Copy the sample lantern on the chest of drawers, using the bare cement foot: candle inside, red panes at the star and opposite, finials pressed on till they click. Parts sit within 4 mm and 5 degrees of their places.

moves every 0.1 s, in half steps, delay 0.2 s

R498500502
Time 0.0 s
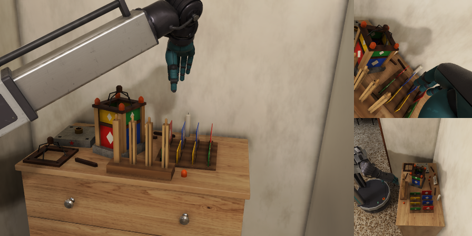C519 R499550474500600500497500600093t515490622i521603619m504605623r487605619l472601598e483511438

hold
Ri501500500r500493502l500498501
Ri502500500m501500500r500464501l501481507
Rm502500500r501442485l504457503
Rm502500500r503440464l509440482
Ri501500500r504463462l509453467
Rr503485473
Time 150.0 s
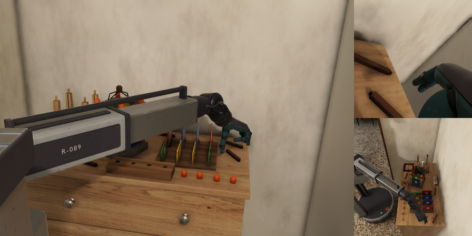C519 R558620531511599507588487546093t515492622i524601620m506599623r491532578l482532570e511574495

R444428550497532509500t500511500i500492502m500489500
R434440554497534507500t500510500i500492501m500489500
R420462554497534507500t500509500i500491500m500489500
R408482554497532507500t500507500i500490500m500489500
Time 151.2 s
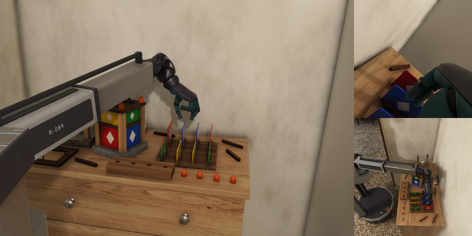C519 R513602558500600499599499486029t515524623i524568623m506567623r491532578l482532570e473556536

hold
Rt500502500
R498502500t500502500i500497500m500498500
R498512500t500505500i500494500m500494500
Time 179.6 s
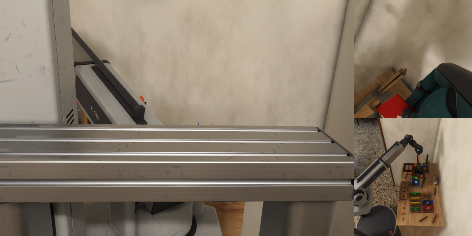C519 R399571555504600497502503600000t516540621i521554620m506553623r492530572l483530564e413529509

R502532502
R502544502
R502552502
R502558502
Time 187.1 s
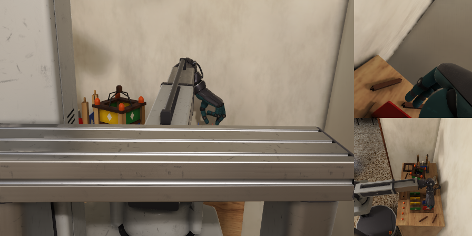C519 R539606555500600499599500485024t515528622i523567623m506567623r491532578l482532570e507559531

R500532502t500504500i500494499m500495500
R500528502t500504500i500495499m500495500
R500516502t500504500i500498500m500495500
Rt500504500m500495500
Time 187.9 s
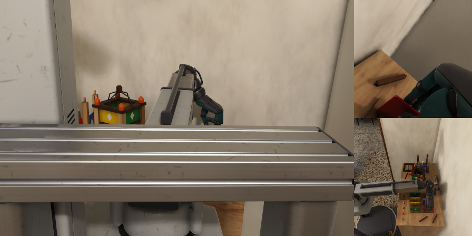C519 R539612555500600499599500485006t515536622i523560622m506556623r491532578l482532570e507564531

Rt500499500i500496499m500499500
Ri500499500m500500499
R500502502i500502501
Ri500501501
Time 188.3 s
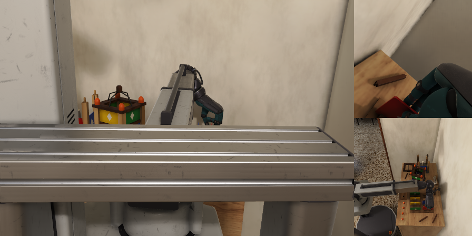C519 R539612555500600499599500485003t515537622i524556621m507553624r491532578l482532570e507564531

Ri500497499
Ri500496499
Ri500497499
Ri500498499
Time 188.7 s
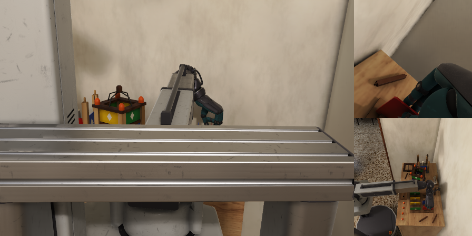C519 R539612555500600499599500485003t515536622i524556621m507554623r491532578l482532570e507564531

Rt500503499i500501500
Rt501507498i500499500m499497499r500499498l501500499
Rt501512496i499497500m499495498r500499496l501499496
Rt501511496i499496499m499494497l502499496
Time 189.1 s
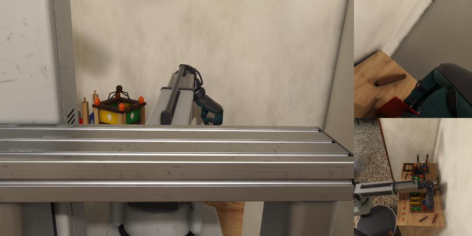C519 R539612555500600499599500485002t515537622i524554621m506554623r491532578l482532570e507564531

Rt501511496i499495498m500493497r500499496l502499496
Rr500499496l502500496
Rr500499496l501499496
Ri499496499r500499496l501499496
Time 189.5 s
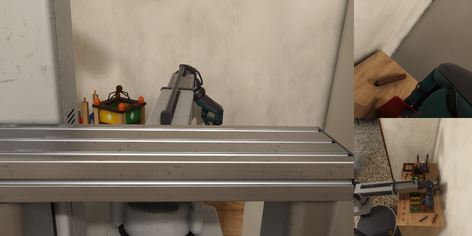C519 R539612555500600499599500485000t515539621i523553621m506553623r491531574l483531565e507564531

R500498500r500499496l500500497
R500486500r500499496l500500498
R500468502r500499496l500500498
R498446502r500500496l500500498
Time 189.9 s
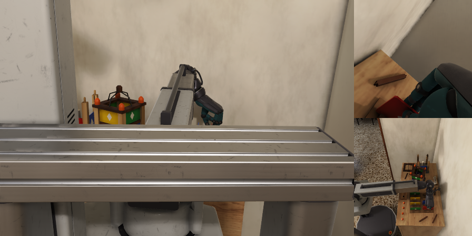C519 R539612555500600499599500485000t515539621i523553621m507553623r491529570l484530560e507564531

R492428503500496500500r500500496
R477416508500490500500
R460412515500482498500r500500496
R441418520498472498500
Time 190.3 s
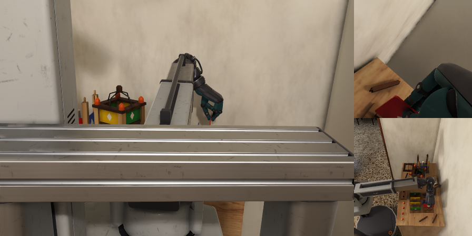C519 R537599555500600499599500487000t515539621i523553621m507553623r492529566l483530557e507555531

R425432523498466498500
R413444525500464498500
R407452526500464498500
R403460527498464498500
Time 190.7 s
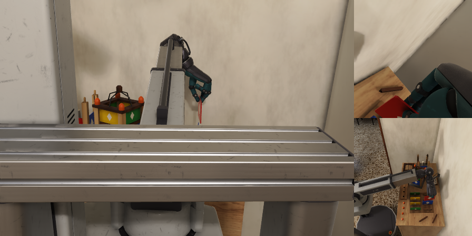C519 R524583559502600498600498508000t515539621i523553621m507553623r492529565l483530556e496541530

R403464527498464498500
R401468527498464498500
R401470525498466500500
R399470526498466500500
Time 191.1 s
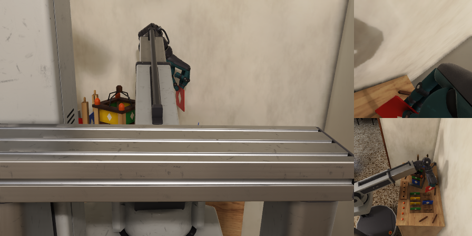C519 R503574564504600498594497534000t515539621i523553621m507553623r492529564l483530556e480533529

R399472526498464500500
R399476528498464500500
R399476528498466502500
R399476526498466502500
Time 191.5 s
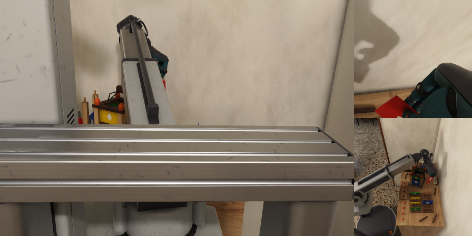C519 R481568570506600497582497557000t515539621i523553621m507553623r492529564l483530556e464528529

R399476524498466500500
R399478524498466500500
R399482524498466500500
R397484524498466502500
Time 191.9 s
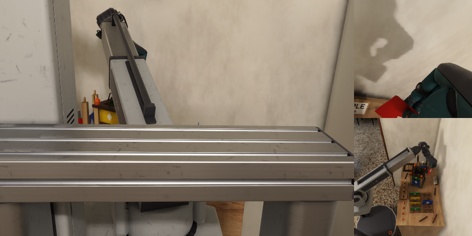C519 R459563575507600497565498576000t515539621i523553621m507553623r492529564l483530556e449523530

R396484522496466503500
R396486520496466501500
R398488518496466501500
R398492518496466503500
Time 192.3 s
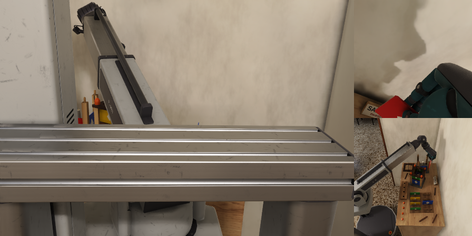C519 R436559579508600496544500590000t515539621i523553621m507553623r492529564l483530556e434519532

R397498516496466503500
R398506511496466503500
R406514508496470503500
R432526506498478502500
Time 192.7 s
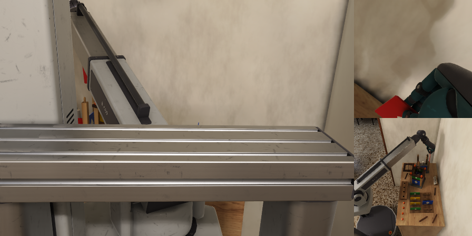C519 R414558582509599495521503598000t515539621i523553621m507553623r492529564l483530556e419516535

R466532504498488502500
R490524502
R500510502
Rt500510496m499493496
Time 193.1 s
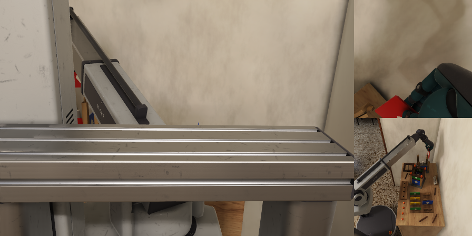C519 R401562583509599495507505600000t515539621i523553621m507553623r492529564l483530556e410519537

hold
hold
hold
R504500501
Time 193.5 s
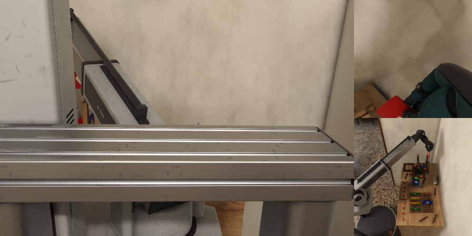C519 R401564583509599495507505600000t515539621i523553621m507552622r492529564l483530556e410520537

R506500501
hold
hold
R502498502
hold
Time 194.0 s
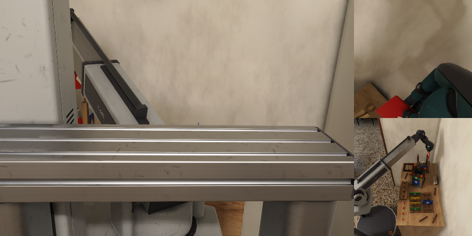C519 R401564583509599495507505600000t515539621i523553621m507552622r492529564l483530556e410521537

R502500502
R502504500502500502500
R502508500504502501500
R502510500
R502510500
R504508499
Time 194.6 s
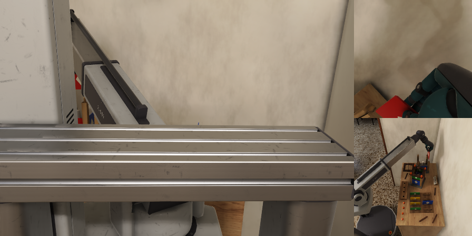C519 R401565583508600496507504600000t515539621i523553621m507552622r492529564l483530556e410522536

R504508499
R504508501
R504510501
R504510501
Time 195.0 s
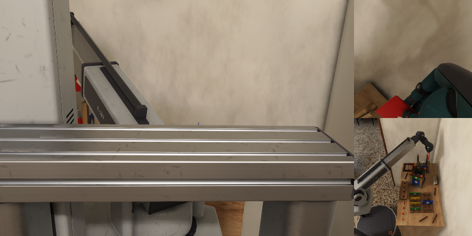C519 R401567583508600496508503600000t515539621i523553621m507552622r492529564l483530556e411524535

R502510502
R503506506
R502504510
R497502507500498500500
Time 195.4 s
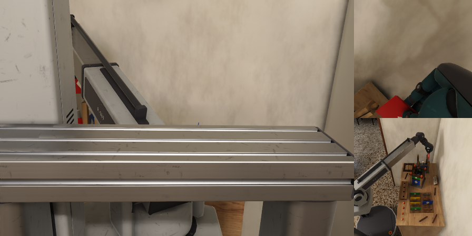C519 R402569583508600497508503600000t515539621i523553621m507552622r492529564l483530556e411526535

R494502501500496502500
R500504498501496506500
R506504499501500508500
R510504496501508506500
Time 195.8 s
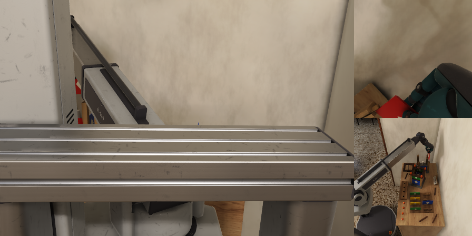C519 R401570584508600497507503600000t515539621i523553621m507552622r492529564l483530556e410526536

R510502496501510506500
R510502498501502506500
R511502502501496506500
hold
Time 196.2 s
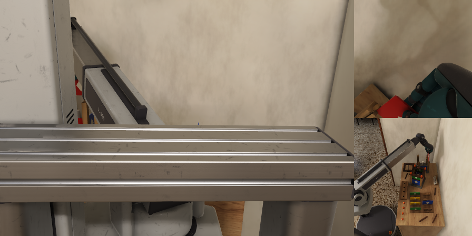C519 R402571583503600498510502599000t515539621i523553621m507552622r492529564l483530556e413527535

hold
R502500500
hold
hold
